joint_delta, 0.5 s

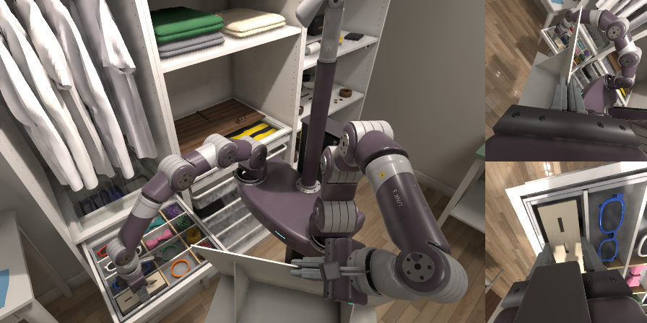R joints -5 59 16 58 0 47 4, 583 -141 42, 1 0 -100, 1 -100 0, 55. L joints 50 -11 34 77 -138 -106 -88, 329 287 460, 23 -72 -65, -70 -59 41, 7. Torso joints 800. Base. Camera 581 454 959, -47 -62 -63, -78 62 -4

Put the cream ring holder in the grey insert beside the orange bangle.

R500516502492500489500490 L500502499499501498501493 B500500500
